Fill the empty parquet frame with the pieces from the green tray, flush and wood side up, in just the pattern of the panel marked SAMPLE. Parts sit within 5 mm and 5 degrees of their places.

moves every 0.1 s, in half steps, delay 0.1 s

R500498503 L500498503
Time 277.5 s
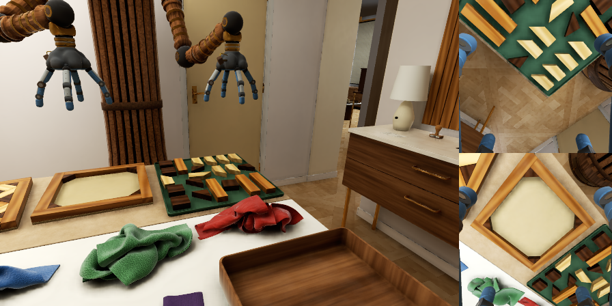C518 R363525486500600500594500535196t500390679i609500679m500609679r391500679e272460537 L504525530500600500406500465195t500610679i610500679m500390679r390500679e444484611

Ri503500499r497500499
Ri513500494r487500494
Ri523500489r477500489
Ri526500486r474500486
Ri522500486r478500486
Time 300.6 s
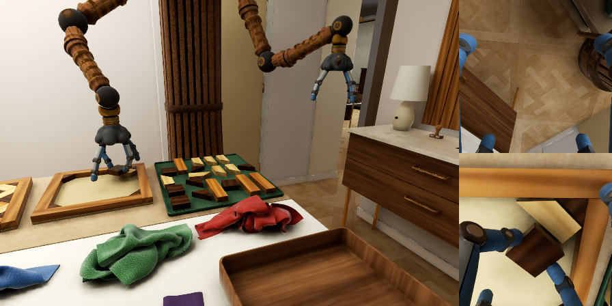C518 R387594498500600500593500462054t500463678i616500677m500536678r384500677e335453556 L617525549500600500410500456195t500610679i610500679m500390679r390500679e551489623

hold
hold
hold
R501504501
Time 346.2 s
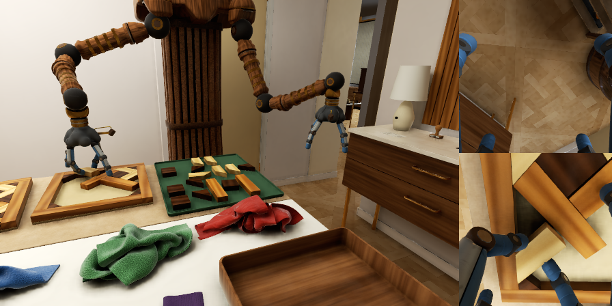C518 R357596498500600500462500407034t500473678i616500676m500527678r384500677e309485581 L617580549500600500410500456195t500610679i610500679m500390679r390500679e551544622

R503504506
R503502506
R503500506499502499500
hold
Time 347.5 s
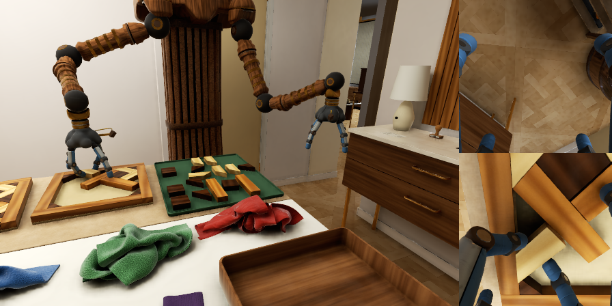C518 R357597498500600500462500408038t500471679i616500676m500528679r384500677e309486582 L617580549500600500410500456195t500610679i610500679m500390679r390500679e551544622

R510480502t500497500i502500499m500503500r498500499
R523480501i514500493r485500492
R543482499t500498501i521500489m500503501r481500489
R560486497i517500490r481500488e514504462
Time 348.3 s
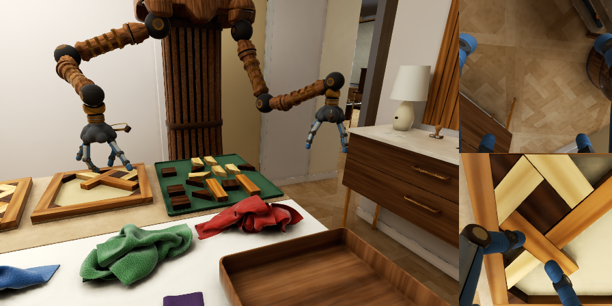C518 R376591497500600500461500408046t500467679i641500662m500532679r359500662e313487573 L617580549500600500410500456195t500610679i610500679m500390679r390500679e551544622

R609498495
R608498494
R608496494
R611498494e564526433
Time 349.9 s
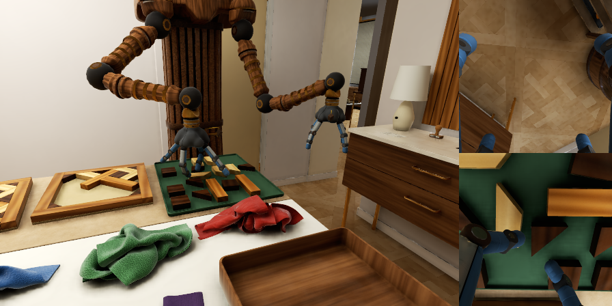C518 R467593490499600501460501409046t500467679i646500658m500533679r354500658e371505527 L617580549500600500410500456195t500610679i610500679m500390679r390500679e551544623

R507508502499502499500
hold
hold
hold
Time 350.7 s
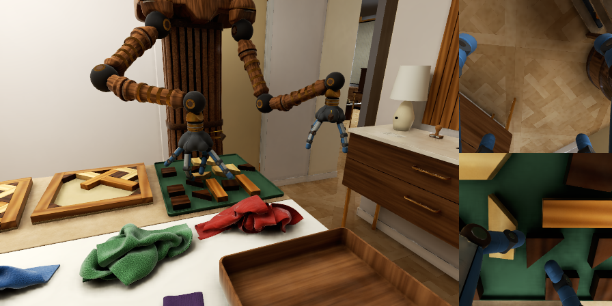C518 R469597490500600501459500409046t500467679i646500658m500533679r354500658e374507527 L617580549500600500410500456195t500610679i610500679m500390679r390500679e551544623

R500518503
R498512504
R500506503
hold
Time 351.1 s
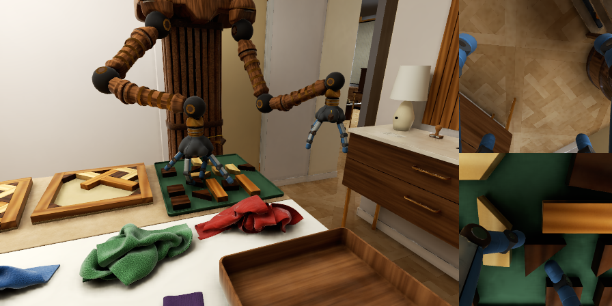C518 R469602490500600501459500409046t500467679i646500658m500533679r354500658e375510528 L617580549500600500410500456195t500610679i610500679m500390679r390500679e551544623

hold
hold
Rt500505500m500495500
hold
hold
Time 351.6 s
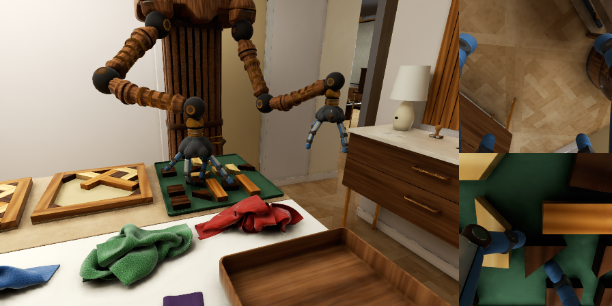C518 R470602490500600500459500409043t500469679i646500658m500531679r354500658e375510528 L617580549500600500410500456195t500610679i610500679m500390679r390500679e551544623

Rt500502499m500497498
Rt500506497i497500502m500490495r503500502
Rt500510495i493500506m500484492r507500506
R499494501t500511494i492500506m500484492r508500507
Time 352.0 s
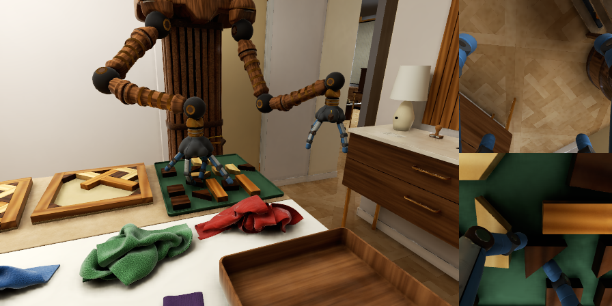C518 R470602490500600500459500409038t500471678i644500659m500528678r356500659e375510528 L617580549500600500410500456195t500610679i610500679m500390679r390500679e551544623

R499486501t500512495i492500506m500484493r508500506
R500476503t500511495i492500506r508500506e499486490
R500466503i492500505r508500506
R497464503500496500500i492500505r508500505
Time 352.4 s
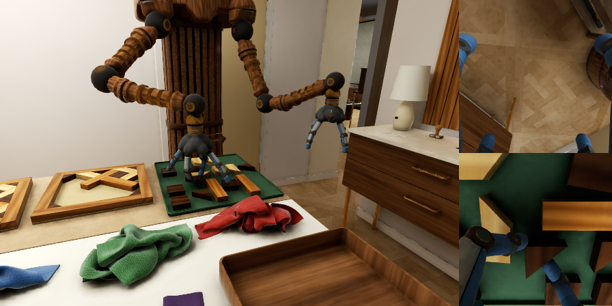C518 R469598490500600500459500409037t500472678i635500666m500528678r366500667e374508527 L617580549500600500410500456195t500610679i610500679m500390679r390500679e551544623

R490468501500490500500i492500505m500484492r508500505
R483474502500482500500i492500505r504500503
R473478500500470500500i492500505r505500503
R460484498500458500500i491500504e471468494
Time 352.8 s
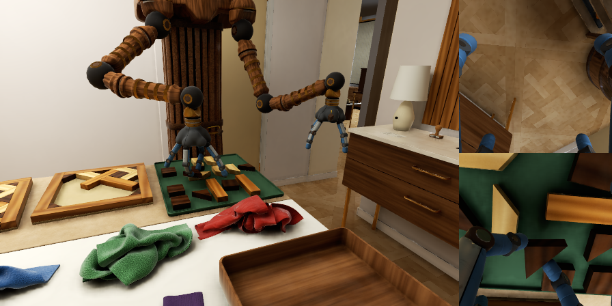C518 R467592490500600500469500405036t500472678i625500672m500528678r372500672e371505526 L617580549500600500410500456195t500610679i610500679m500390679r390500679e551544623

R450490502500448500500i493500503r499500499e463462496
R442494502500440500500i494500502e459460497
R441496500500436500500e459460500
R439498502501434501500e460458501
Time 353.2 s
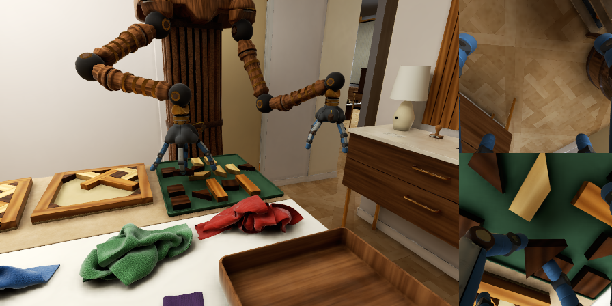C518 R455590489500600499512499401036t500472678i617500676m500528678r377500675e361496526 L617580549500600500410500456195t500610679i610500679m500390679r390500679e551544623

R439498502501434501500
R441498500500436500500
R441498500500436500500
R439498502501436501500e467456503
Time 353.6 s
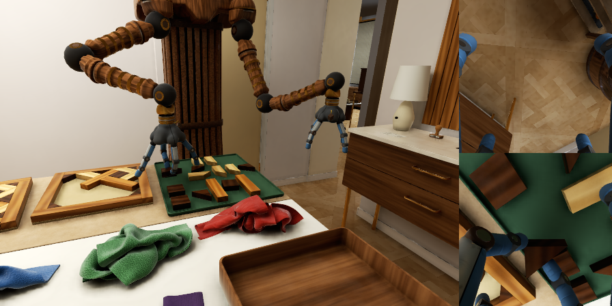C518 R442590489500600499559499419036t500472678i615500676m500528678r376500674e351488528 L617580549500600500410500456195t500610679i610500679m500390679r390500679e551544623

R439496502501436501500e470454503
R439496502501434501500e469456507
R439498502500434500500e470458509
R441498500500436500500
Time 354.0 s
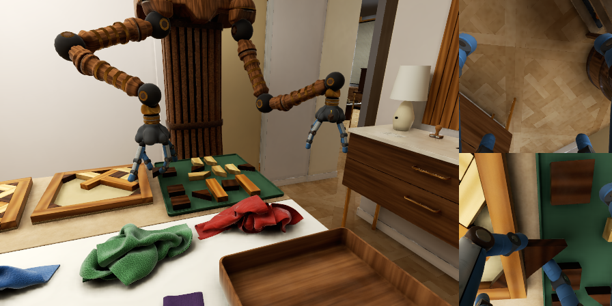C518 R428590489500600500591500459036t500472678i615500676m500528678r376500674e343478530 L617580549500600500410500456195t500610679i610500679m500390679r390500679e551544623

R441496500501436501500
R442498502501436501500
R445500502500440500500
R453504502500450500500
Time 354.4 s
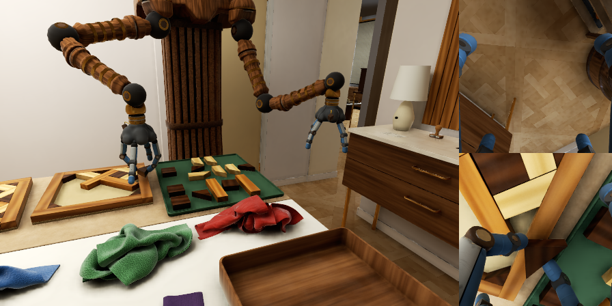C518 R414590488500600500600500508036t500472678i615500676m500528678r376500674e336469533 L617580549500600500410500456195t500610679i610500679m500390679r390500679e551544623

R463506501500460500500e490478504
R474510502500472500500
R486510502500484500500
R494508503500492500500
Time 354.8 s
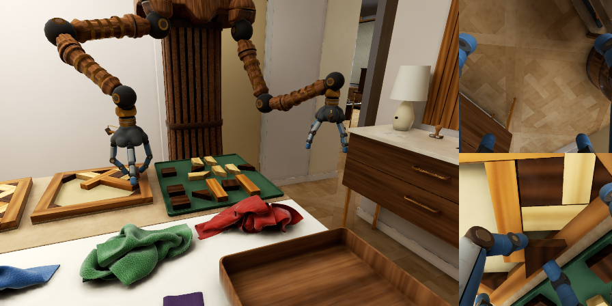C518 R407593488500600500594500535036t500472678i615500676m500528678r376500674e333465535 L617580549500600500410500456195t500610679i610500679m500390679r390500679e551544622

hold
hold
R500498503499500501500
Ri500500501m499484493
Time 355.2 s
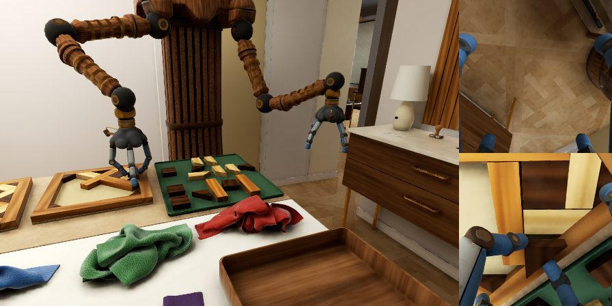C518 R406593488500600500593500537036t500472678i615500676m500528678r376500674e332465535 L617580549500600500410500456195t500610679i610500679m500390679r390500679e551544622

R501498501500500500500
hold
hold
R497500503503500492500
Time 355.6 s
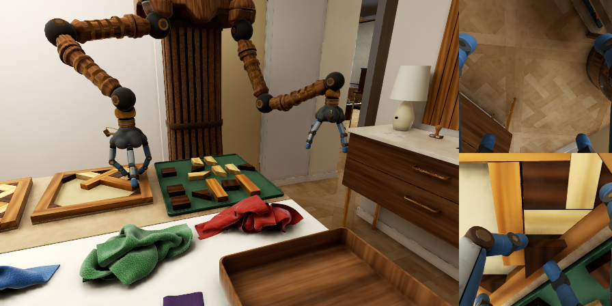C518 R406594488500600500593500537036t500472678i616500677m500528678r376500674e333465535 L617580549500600500410500456195t500610679i610500679m500390679r390500679e551544622

R493502501508500479500
R492504500508500476500
R496506501
R499506501
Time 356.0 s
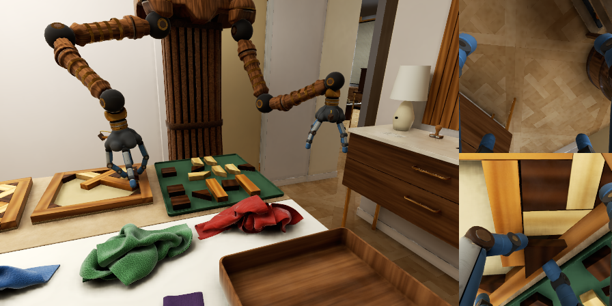C518 R405595488513599505592486537036t500472678i616500677m500528678r376500674e328468540 L617580549500600500410500456195t500610679i610500679m500390679r390500679e551544622

R497504500
R496500501
hold
R500498503498500504500
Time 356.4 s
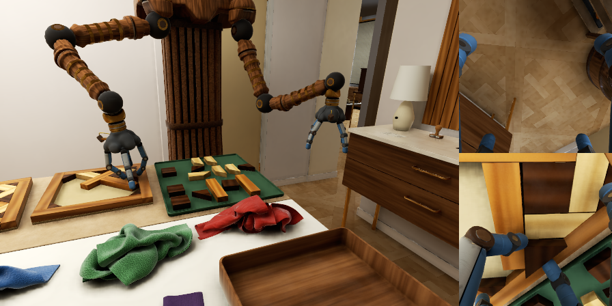C518 R405596487513599505592486537036t500472678i616500677m500528678r376500674e328469541 L617580549500600500410500456195t500610679i610500679m500390679r390500679e551544622

R504502504495500513500
R510504505494500517500
R510504505494500517500e530490467
R507502505495500513500
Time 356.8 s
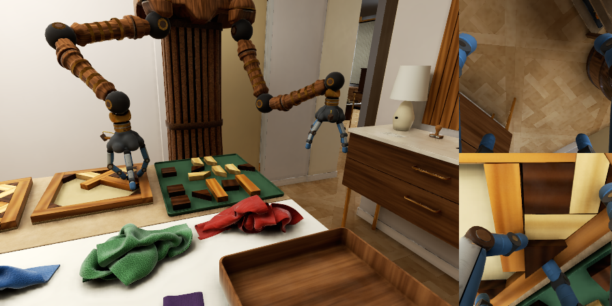C518 R405597488504600502593496537036t500472678i616500677m500528678r376500674e331468537 L617580549500600500410500456195t500610679i610500679m500390679r390500679e551544622

hold
hold
R500498503
hold
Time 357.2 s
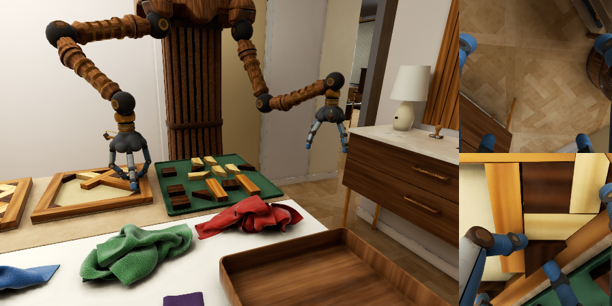C518 R405597488500600500593500537036t500472678i616500677m500528678r376500674e333467535 L617580549500600500410500456195t500610679i610500679m500390679r390500679e551544623

Rt500507497m500490496r497500498
Rt500501499m500498499r499500500
Rt500499500m500501500
Rt500498500m500501500
R500494503t500498500m500502500
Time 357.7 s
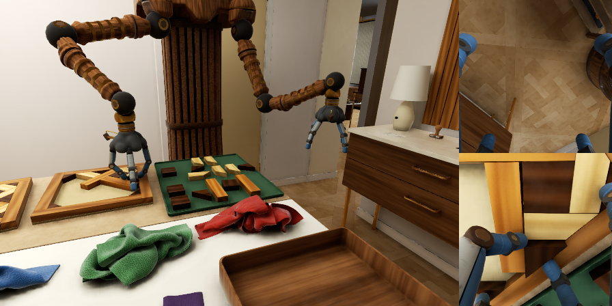C518 R406597488500600500593500538039t500471678i616500677m500529679r376500674e333467534 L617580549500600500410500456195t500610679i610500679m500390679r390500679e551544623

R500486503t500498500
R504480504t500498500i504500498m500502500r499500499
R514480506500498500500i517500491m500502500r488500492
R528482513500494500500i521500488m500502500r484500488
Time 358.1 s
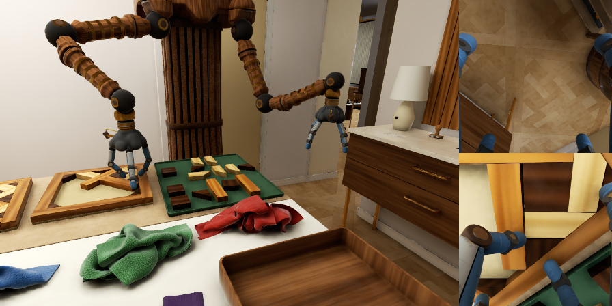C518 R406595488500600500593500538044t500468679i617500677m500531679r375500674e333465534 L617580549500600500410500456195t500610679i610500679m500390679r390500679e551544623

R544484519500490500500t500499500i520500487r483500488
R563486524500486500500i513500490r489500491
R581490532500482500500i510500492r491500492e546502461
R593494537500480500500i507500494r495500496
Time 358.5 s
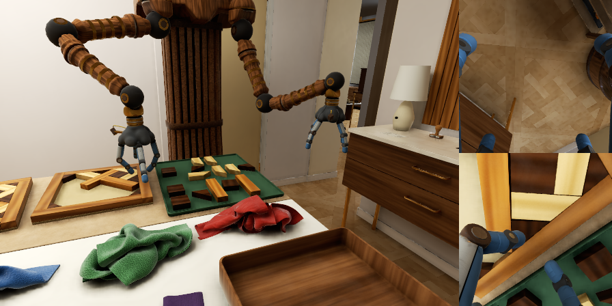C518 R415592491500600500590500544046t500467679i638500664m500533679r361500663e336465531 L617580549500600500410500456195t500610679i610500679m500390679r390500679e551544623

R600496538500478500500i505500496r496500497
R602498540500478500500r496500496
R603498541500478500500r498500498e576516455
R603498541500478500500r498500498e584516456
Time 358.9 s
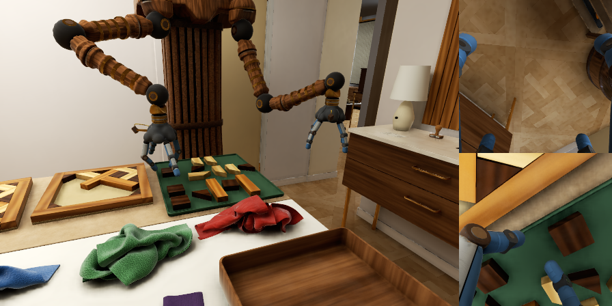C518 R440591501500600500580500560047t500467679i646500658m500533679r356500659e354469519 L617580549500600500410500456195t500610679i610500679m500390679r390500679e551544623

R602498540500476500500r496500497e585518460
R602500540499476499500e587518464
R603498541499478499500r498500498
R602498540500478500500
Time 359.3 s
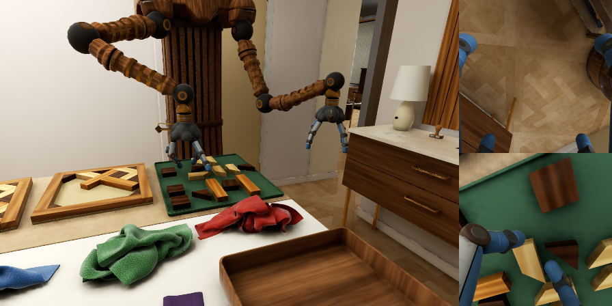C518 R460592508500600500569500572047t500467679i646500658m500533679r355500658e368471513 L617580549500600500410500456195t500610679i610500679m500390679r390500679e551544623

R602498540500478500500
R602498540500478500500e599516480
R600498541499478499500e600512485
R602498540499478499500e600512490
